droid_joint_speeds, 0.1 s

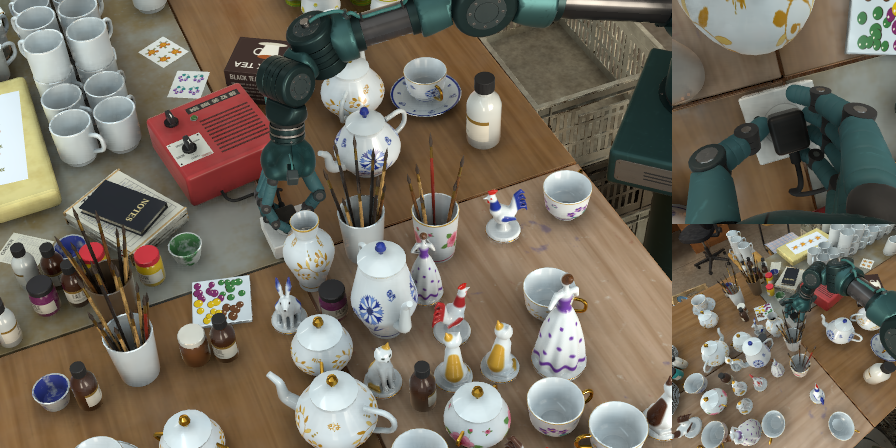R joints -33 69 40 -37 59 35, 620 547 807, -8 33 -94, 84 52 11, 31, tips 0 -22 143, 35 10 143, 12 25 147, -12 28 147, -35 14 144. Camera -103 1698 2201, 33 -60 -72, -91 -41 -8

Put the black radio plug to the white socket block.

[0.00, 0.01, -0.01, 0.00, 0.00, 0.00, 0.88, 0.000, -0.092, 0.051, 0.000, 0.000, 0.000, 0.000, 0.068, 0.030, 0.000, 0.081, 0.030, 0.000, 0.028, 0.016]
